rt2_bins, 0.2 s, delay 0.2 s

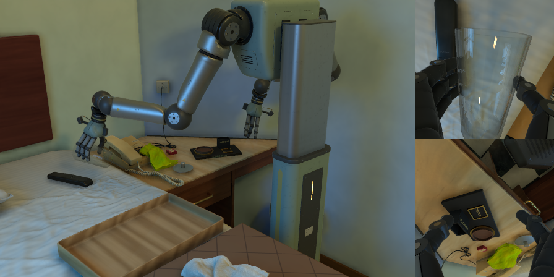R 384 -199 132, 16 22 -96, -79 61 0, 92, tips 0 -56 145, 23 102 129, 0 54 147, -23 101 131. L 517 559 164, 18 22 -96, 41 -90 -13, 75, tips 0 51 145, 23 -44 147, 0 -42 146, -23 -41 147. Base. Camera -1055 1197 809, 74 -59 -34, -62 -78 -1

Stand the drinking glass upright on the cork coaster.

0 128 128 128 128 128 128 68 128 128 128 128 128 128 128 128 128 128 128 128 129 92 133 119 106 111 133 128 128 128 128 128 128 128 128 128 128 128 128 128 128 128
